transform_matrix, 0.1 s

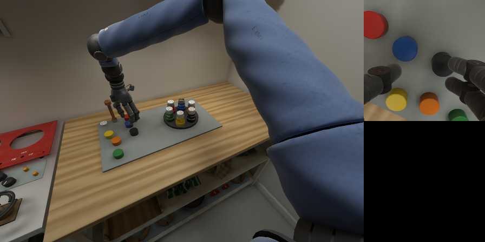R 797 69 959, 0 0 -100, -78 -62 1, 61, tips 0 -43 176, 15 41 178, -15 41 178. Base. Camera 139 -28 1434, 73 -23 -64, -30 -95 0
matrix: 0.620 -0.785 -0.004 0.797 -0.785 -0.620 -0.004 0.069 0.000 0.006 -1.000 0.959; gripper: 0.061; thumb: 0.000 -0.043 0.176; index: 0.015 0.041 0.178; middle: -0.015 0.041 0.178
base: 0.000 0.000 0.000

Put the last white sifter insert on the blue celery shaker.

matrix: 0.647 -0.763 -0.002 0.786 -0.763 -0.647 0.007 0.121 -0.006 -0.003 -1.000 0.948; thumb: 0.000 -0.042 0.176
